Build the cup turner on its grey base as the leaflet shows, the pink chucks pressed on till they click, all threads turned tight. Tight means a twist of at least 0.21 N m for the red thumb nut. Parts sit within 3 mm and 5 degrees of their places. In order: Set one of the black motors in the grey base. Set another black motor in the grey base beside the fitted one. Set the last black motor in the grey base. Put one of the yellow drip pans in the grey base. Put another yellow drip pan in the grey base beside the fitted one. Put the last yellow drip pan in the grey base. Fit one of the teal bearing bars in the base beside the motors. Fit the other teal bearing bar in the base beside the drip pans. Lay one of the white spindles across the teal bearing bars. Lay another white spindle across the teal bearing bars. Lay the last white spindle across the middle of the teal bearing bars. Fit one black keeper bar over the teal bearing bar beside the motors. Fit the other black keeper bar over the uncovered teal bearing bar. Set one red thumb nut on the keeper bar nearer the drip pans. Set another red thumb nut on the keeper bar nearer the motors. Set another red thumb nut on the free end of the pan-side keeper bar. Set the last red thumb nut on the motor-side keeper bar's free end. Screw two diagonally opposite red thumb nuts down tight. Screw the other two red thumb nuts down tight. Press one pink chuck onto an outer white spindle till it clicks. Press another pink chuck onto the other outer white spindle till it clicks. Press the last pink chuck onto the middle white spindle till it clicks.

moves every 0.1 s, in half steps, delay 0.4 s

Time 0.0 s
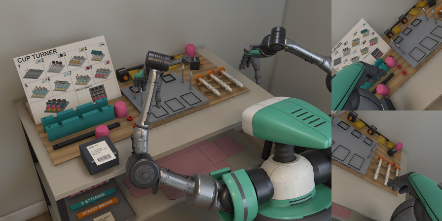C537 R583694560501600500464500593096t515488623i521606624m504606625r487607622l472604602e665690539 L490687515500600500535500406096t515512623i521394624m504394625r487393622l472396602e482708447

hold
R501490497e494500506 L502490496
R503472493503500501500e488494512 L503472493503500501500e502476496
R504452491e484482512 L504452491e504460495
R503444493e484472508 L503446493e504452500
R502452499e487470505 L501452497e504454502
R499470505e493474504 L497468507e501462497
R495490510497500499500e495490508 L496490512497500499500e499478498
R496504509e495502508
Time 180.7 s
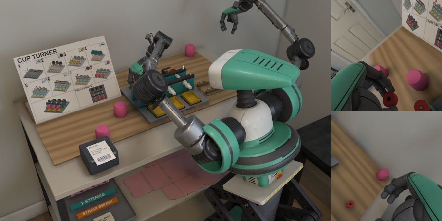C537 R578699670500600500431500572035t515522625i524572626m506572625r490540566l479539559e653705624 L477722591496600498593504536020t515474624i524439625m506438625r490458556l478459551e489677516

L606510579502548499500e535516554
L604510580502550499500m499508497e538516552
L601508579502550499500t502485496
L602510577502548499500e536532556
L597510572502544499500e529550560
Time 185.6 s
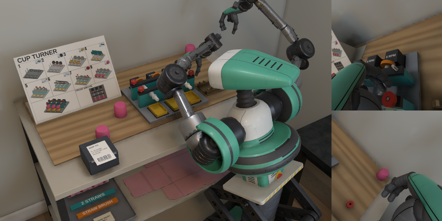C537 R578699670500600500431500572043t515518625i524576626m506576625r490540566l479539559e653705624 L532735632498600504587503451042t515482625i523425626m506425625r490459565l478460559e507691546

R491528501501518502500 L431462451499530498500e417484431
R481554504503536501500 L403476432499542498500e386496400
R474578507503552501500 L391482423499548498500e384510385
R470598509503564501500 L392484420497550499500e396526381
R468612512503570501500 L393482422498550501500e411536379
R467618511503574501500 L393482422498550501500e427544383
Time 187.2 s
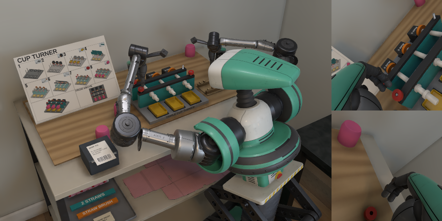C537 R563752676503600504539495592043t515518625i524576626m506576625r490540566l479539559e636709632 L472719589501600500510500401042t515482625i523425626m506425625r490460566l478460559e466705488

hold
hold
hold
L501500502
hold
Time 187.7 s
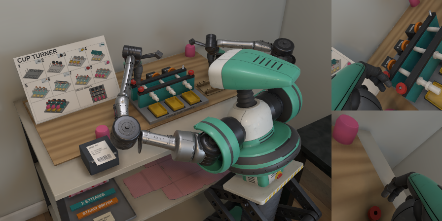C537 R563753676503600504540495592043t515518625i524576626m506576625r490540566l479539559e636709633 L472719589501600500509500400042t515482625i523425626m506425625r490460566l478460559e466705488

hold
hold
R500520500t500504500i500496500m500497500
R500540500501500502500t500506500i500494500m500495500
R500546500i500494500m500495500
R500536500t500505500i500494500m500495500
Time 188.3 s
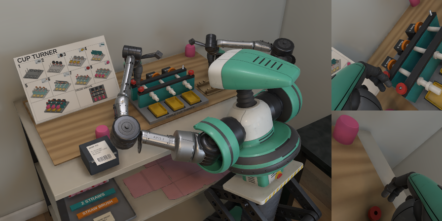C537 R563753676503600504540495592043t515518625i524576626m506576625r490540566l479539559e636709633 L472719589501600500509500400042t515482625i523425626m506425625r490460566l478460559e466705488

R500518500t500504500i500494500m500495500
Rt500504500i500494500m500495500
R500500500t500505500i500494500m500494500
Rt500505500i500494500m500494500
Rt500501500i500498500m500499500
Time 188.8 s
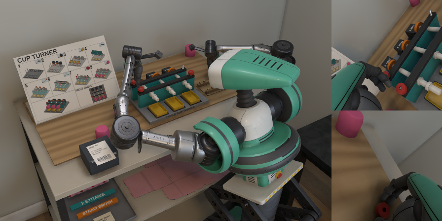C537 R563761676503600505540495592028t515525625i524567626m506568626r490540566l479539559e636712633 L472719589501600500509500400042t515482625i523425626m506425625r490460566l478460559e466705488

Rt501507498i499497498m500498498
Rt501513496i499495497m500495497r500500497l500500498
R495486496500498500500t502516495i498493497m499493497
R487460489500494500500r500500497l501500497
R466436474500484500500t501514496r500500497
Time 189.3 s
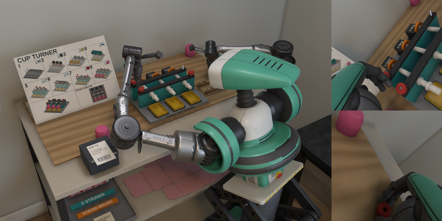C537 R563761676502600505540495592021t515527625i524562626m506564626r490540566l479539559e636712633 L472719589501600500509500400042t515482625i523425626m506425625r490460566l478460559e466705488

R440426454500470500500r500500497l501500498
R419424439500460500500r500500497l500500498e461462498
R412426434500456500500e456460496
R412426434500456500500r500501497l500500498e455462495
R412426434500456500500e451462492
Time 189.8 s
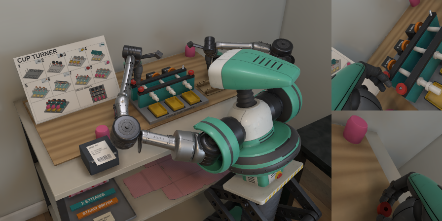C537 R556751671502600505530495595019t515529624i523562625m506564625r490540561l479540555e633708633 L472719589501600500509500400042t515482625i523425626m506425625r490460566l478460559e466705488

R413424436501456502500
R414426438499456503500r499501498l500501499
R430450446498464501500
R452488463500476500500
R475514482500488500500r500501499l500501499
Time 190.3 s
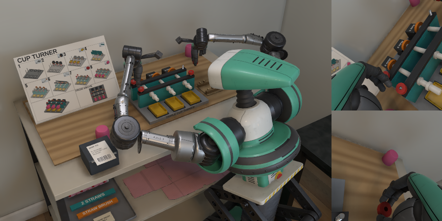C537 R533732655500600506492495600019t515529624i523562625m506564625r491541558l479540553e621698631 L472719589501600500509500400042t515482625i523425626m506425625r490460566l478460559e466705488

hold
R500504500
hold
hold
R499504498500498500500
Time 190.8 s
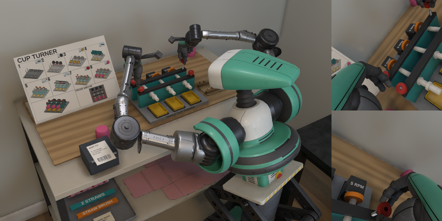C537 R522728647499600505473495596019t515529624i523562625m506564625r490542556l478541551e614696630 L472720589501600500509500400042t515482625i523425626m506425625r490460566l478460559e466705488

R498510497501498497500
R498512497
R499512498501500497500t500514496r500501500
R500512500
R500512500
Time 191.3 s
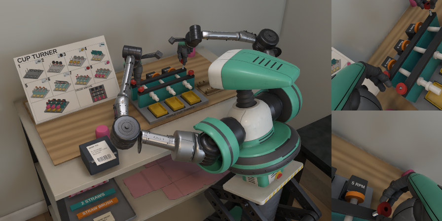C537 R522730646500600505472495596019t515529624i523562625m506564625r490542556l478541551e614697630 L472719589501600500509500400042t515482625i523425626m506425625r490460566l478460559e466705488

hold
hold
hold
R500510500
R500522500
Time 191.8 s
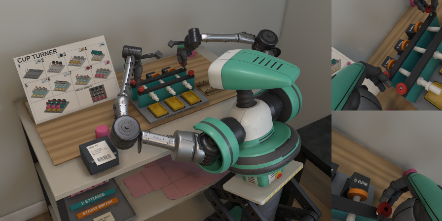C537 R522732646501600505472495596019t514529624i523562625m506564625r490543556l478542551e613697631 L472719589501600500509500400042t515482625i523425626m506425625r490460566l478460559e466705488

R500520500
hold
hold
hold
Rt501507499i500497500m500496499 L500502504500482500500t500501500i500499500m500498500
Rt501500500i500500501m500499500 L503506510500460500500
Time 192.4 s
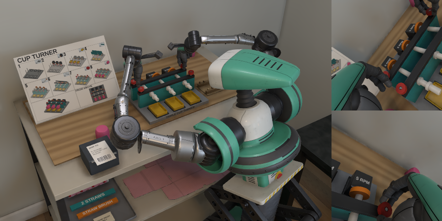C537 R522735646501600505472495596019t514529624i523562625m506564625r490543556l478542551e614699631 L472719589501600500509500400042t515482625i523425626m506425625r490460566l478460559e466705488

Rt500499500i500501500m500501500 L505512516500436500500e508474509
R502502499500498500500t500499500i500502500m500502500 L505518520500416500500
R503500501497484499500t500498500i500502499m500503500 L506518522500402500500
R504498502495470499500t500498500i500503500m500503500 L508520525500394500500
R503496505493464500500t500492500i500509500m500508500r500498503l500500502 L507518524499396503500e528462581
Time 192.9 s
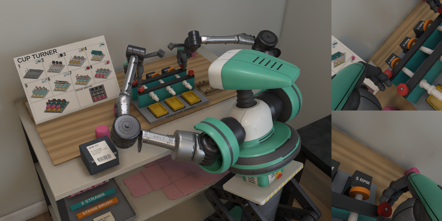C537 R522735646501600505472495596022t514527624i524563625m505565625r490543556l478542551e614699631 L472721591501600500540499408044t515483625i523424626m506423625r490460566l478460559e467703489

R502494503494466501500t501491500i500511500m500509500r500497504l500499503 L506520522499406503500e534464584
R501496502496480500500t501493500i500509500m501507500r500498506l501498506 L505522516498430501500
Rr500500504 L502528511500454500500
R499498498500498500500i500502500r500500503l500500503 L500534504500476500500
Rr500500502l500500502 L500540500
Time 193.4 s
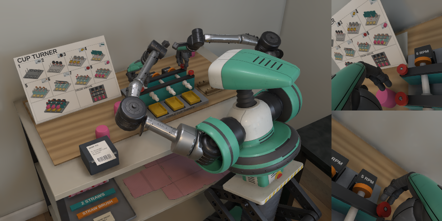C537 R522735647500600501450499586040t514519624i524574625m506575625r490541559l478541554e619701632 L474726597500600500595500469045t515483625i523424626m506423625r490460566l478460559e473694505

Rr500500502l500500502 L502528499
Rr500500502
Rr500500502
hold
hold
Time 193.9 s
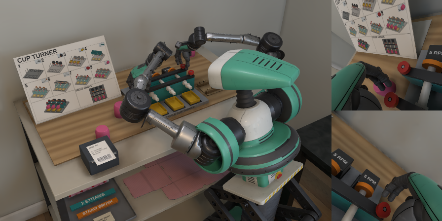C537 R522735647501600501448500586045t515517624i524577625m506576625r490540564l478540558e620702632 L474734598500600500599500484045t515483625i523424626m506423625r490460566l478460559e474696511

R481500507 L482502490
R463502515 L465504481
R460504522 L457504484
R473502525e477496497 L462502495
R487500529t500504500e489494497 L467500508
R495500531t499507500 L474500515t501494500
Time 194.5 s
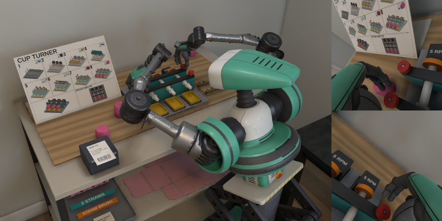C537 R519735648501600501448500586045t515516624i524577625m506576625r490540566l478540559e616701632 L471734596500600500599500484045t515483625i523424626m506423625r490460566l478460559e473697509

R505502532t497509499 L481502523t503492500
R516502530t494509499 L489502528t506491500
R525502522t492508499 L502500531t509492500
R532502514t488505499 L516500530t510496500
R533502501t488499500 L526500524t510502500e512490521
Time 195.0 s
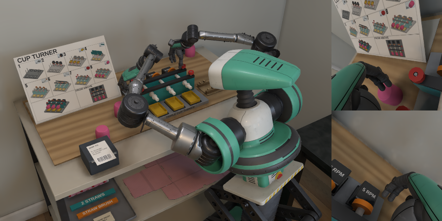C537 R515735654501600501448500586048t521513625i524577625m506576625r490540566l478540559e613701632 L463735596501600500599499483049t508487624i523424626m506423625r490460566l478460559e472698509

R531502489t490493501 L532500514t507506501
R520500479t495491501 L529500499t504509501
R509498472t499491501 L527498486t500509501
R496498474t504495500 L518498480t496505500
R487500475t506496501 L509500476t493504500
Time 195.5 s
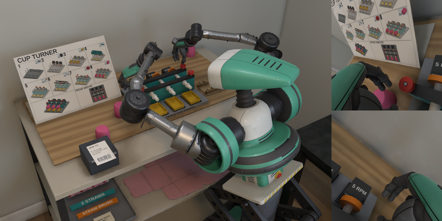C537 R522735656501600501449500586039t510522624i524577625m506576625r490540566l478540559e618702633 L467735603501600500599499483039t520478624i523424626m506423625r490460566l478460559e474696514

R480500482t508499501 L498500473t492502500
R472500489t510501501 L489500474t492501500
R471500501t511504500 L479500480t492498500
R472500512t510507500 L471500490t494495500
R481500523t506510499 L468502501
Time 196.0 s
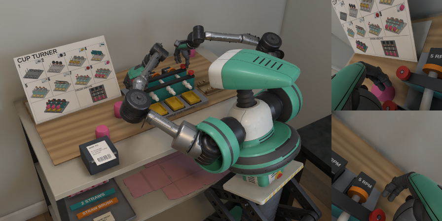C537 R521735651501600501448500586049t508513624i524577625m506576625r490540566l478540559e618701632 L470735598500600500599500483048t520487624i523424626m506423625r490460566l478460559e473696511

R491500528t502510499 L471500510t499492499
R505500527t498508499 L482500520t502491499
R513500522t496504500 L490498527t505491500
R522500517t493503500 L501500529t507494500
R528502511t491499500 L513500530t509498501
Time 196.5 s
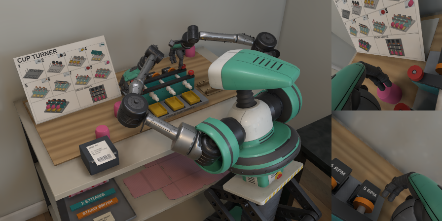C537 R515735653501600501448500586045t522517624i524577625m506576625r490540566l478540559e613701632 L464735596501600500599499484049t509488624i523424626m506423625r490460566l478460559e472697508

R531502500t490496501 L522502522t509502501
R529502490t490491501 L531502512t509506502
R522502478t492487501 L532502499t506510502e504494502
R510502471t496486501 L529500490t502512501e502492496
R498500469t500487501 L520500479t498512501e498492485
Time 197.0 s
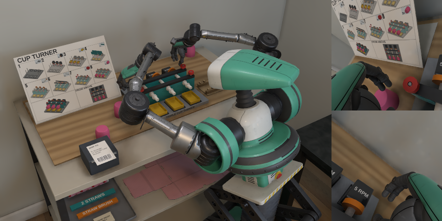C537 R519735657500600501449500586033t518528623i524577625m506576625r490540566l478540559e617702633 L464735602501600500599499483035t513473623i523424626m506423625r490460566l478460559e474697513

R488498472t503492501 L510500473t496509500
R478496483t504496501 L498498473t495505500
R474500492t506500501 L488500477t493502500
R476500503t505503500 L480500482t493498500
R477500512t506506500 L473500490t496496500
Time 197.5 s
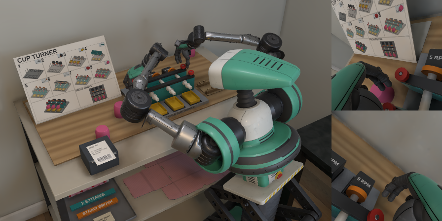C537 R521735651501600501449500586050t509511624i524577625m506576625r490540566l478540559e619702633 L470735599500600500599500484048t521486625i523424626m506423625r490460566l478460559e474696512

R483500522t505509500 L472500500t497493499
R490500527t504512500 L472502512t498491499
R502500531t501515499 L480502521t501490499
R513502530t497515499 L490500529t504490500
R523502523t494511499 L502498531t507491500
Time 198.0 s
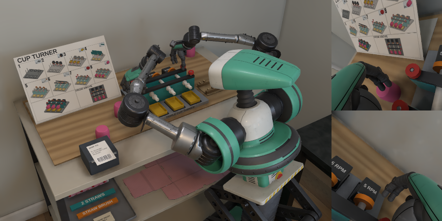C537 R516735651501600501448500586055t517506625i524577625m506576625r490540566l478540559e613702632 L466735595500600500599500483053t512492624i523424626m506423625r490460566l478460559e472697508

R531502512t491505499 L514500531t509495501
R532502502t490500500e528496500 L525500522t510500501
R529502490t491494501 L531502512t509506502
R521502480t493490501 L531500500t506510502
R511502472t496488501 L529500490t502512502
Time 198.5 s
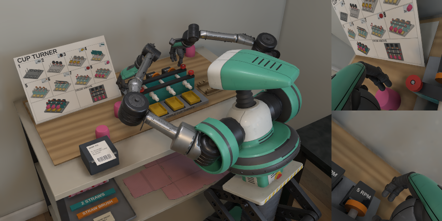C537 R517735656500600501449500586034t521527623i524577625m506576625r490540566l478540559e615702633 L463735600501600500599499484036t510475623i523424626m506423625r490460566l478460559e473697512

R499500471t500487502 L521500480t498512501
R491498473t503488502 L511500475t496509500e495494480
R489498481t505491501 L503498482t495505500
Rt508496501 Lt493502500
Rt508500500 Lt493499500
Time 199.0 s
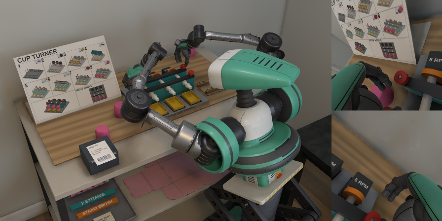C537 R522736653501600501449500586041t508520623i524577625m506576625r490540566l478540559e620702633 L470735601500600500599500483045t521483625i523424626m506423625r490460566l478460559e474697513

Rt507503500 Lt495497499
Rt504504500 Lt497496499
Rt503505500 L500500500t498495499
Rt502506500 L499500498t499494500
R489500497t502507500 L492500491t499494500
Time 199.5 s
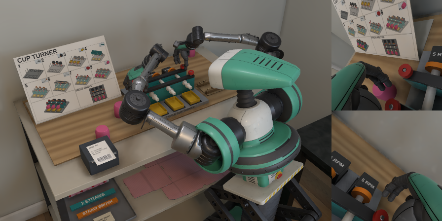C537 R520736650501600501448500586051t515510624i524577625m506576625r490540566l478540559e618701632 L470735598500600500599500484051t515489625i523424626m506423625r490460566l478460559e473696511

R478500499t502508500 L485500483t500493500
R473500505t502509500 L478500483t499492499
R473500514t502511499 L472500489
R481502523t500512499 L471502501t500490499
R492502530t498512499 L472502512t503490499
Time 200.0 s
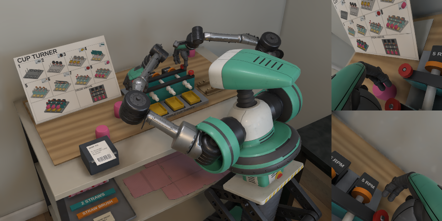C537 R518735650501600501448500586051t516510625i524577625m506576625r490540566l478540559e617701632 L469735596500600500599500483050t514488625i523424626m506423625r490460566l478460559e473697510

R504502530t497509499 L481500523
R515500526t495506499 L491500528t506494500
R525500518t494502500 L504500530t507497501
R529500510t493498500 L515500526t507501501
R529502499t493494501 L523500519t506505501
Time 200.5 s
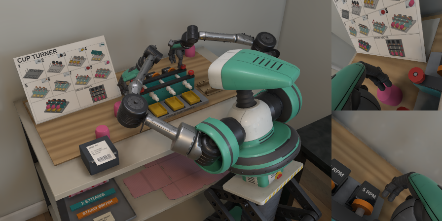C537 R515735654501600501448500586039t520522624i524577625m506576625r490540566l478540559e613701632 L463735597501600500599499484041t510479623i523424626m506423625r490460566l478460559e472698509

R526502489t494491501 L529500510t504508501
R518502480t496489501 L529500499t502510502e504494502
R510500473t499487501 L528500488t499512502e501492495
R499498471t502488501 L520500479t497512501e498492485
R488498472t504490501 L510500473t495509500
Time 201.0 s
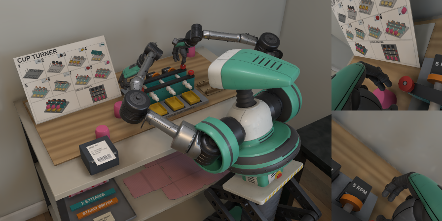C537 R521736656500600501449500586035t511526623i524577625m506576625r490540566l478540559e619702633 L466735602500600500599500484036t520475623i523424626m506423625r490460566l478460559e474698514

R478498478t506493501 L498500473t494506500
R474500488t508497500 L489500474t493503500
R472500500t508502500 L480500479t493499499
R475502513t507506500 L474500488t493496499
R482500520t505509500 L472500500t496493499
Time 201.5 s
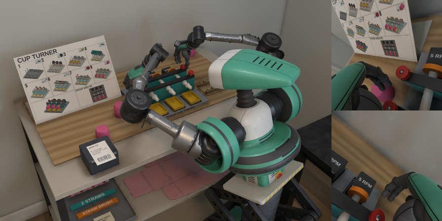C537 R520736651501600501448500586051t509510624i524577625m506576625r490540566l478540559e618702633 L470735598500600500599500484050t520489625i523424626m506423625r490460566l478460559e473696511

R490500527t503511500 L474500511t499492500
R502500531t500512500 L480500521t502491500
R513502530t496512500 L489500528t505491500
R523502523t493509500 L502500531t508492500
R532504514t491504500 L514500531t509496500
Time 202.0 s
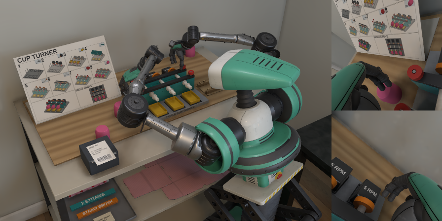C537 R515735653501600501448500586050t522511624i524577625m506576625r490540566l478540559e613702632 L464735596501600500599499484050t508489624i523424626m506423625r490460566l478460559e472697508

R533504501t491499500 L526500524t509500501
R532502488t492494500 L533500513t508505501
R523500477t494491500 L535500500t505508502
R512500469t497489500 L531500489t502509501
R498500469t500491501 L522500478t498506501e497492483
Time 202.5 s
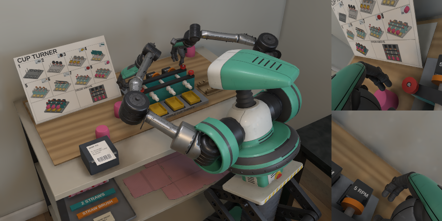C537 R519736657500600501449500586034t517527624i524577625m506576625r490540566l478540559e617703633 L464735602501600500599499483036t514475623i523424626m506423625r490460566l478460559e474698513

R486498473t502494501 L510500471t496503500
R474498480t504496501 L498500469t495501500
R471500490t504499500 L487500470t494500500
R469500502t506502500 L476500479
R470500513t506505500 L469500488t494496499
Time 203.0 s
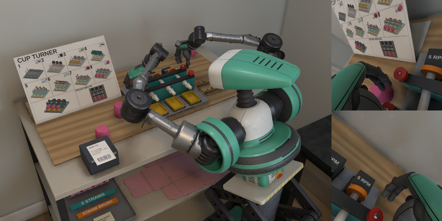C537 R521736650501600501448500586048t510514624i524577625m506576625r490540566l478540559e619702633 L471735599500600500599500484047t519485625i523424626m506423625r490460566l478460559e474696512

R478500525t505508500 L465500500t496494499
R489500532t503510500 L468500512t499492499
R504502535t500509500 L479500524
R517500532t498509500e516496500 L492500530t503496500
R528500523t496504500e524500502 L505500532t504498500
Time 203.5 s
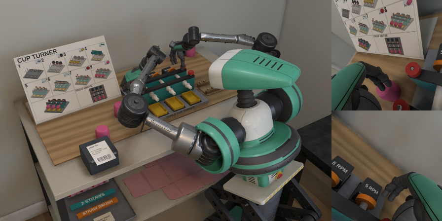C537 R515736651501600501448500586050t517511624i524577625m506576625r490540566l478540559e613702632 L465735595500600500599500484048t511486624i523424626m506423625r490460566l478460559e472698507

R536500513t493501500e530504503 L516500530t506501501
R536502497t495498500e533508504 L526500524t506504501
R531500486t494494500e531500500 L533500513t504507501
R521500473t495491500 L536500497t503508501
R511498468t498491500 L530498484t501507501
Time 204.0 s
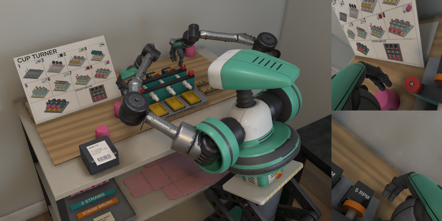C537 R519736658501600501449500586036t518525624i524577625m506576625r490540566l478540559e616702633 L463736602501600500599499483037t513476623i523424626m506423625r490460566l478460559e473698513

R496498465t500493500 L520498474t499505501e495494480
R485498472t502495500 L511500472t498503500e496490477
R487500482 L504500479t496501500e496494481
Rt503500501 Le499498494
Rt504502501 Lt496498500
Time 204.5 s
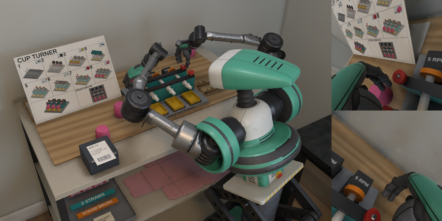C537 R522736651500600501448500586046t511515624i524577625m506576625r490540566l478540559e620702633 L470736600500600500599500483047t518485625i523424626m506423625r490460566l478460559e474697513

Rt503503501 L500500500t496497499
R500498500 Lt498496499
R503498493500482500500t501501500i500495500m500495500 L506498499t500499500i500506500m500505500
R509496483500448500500t500501500 L517496497t501500500
R512496481500422500500i500495500m500495500 L523496496i500506500m500505500
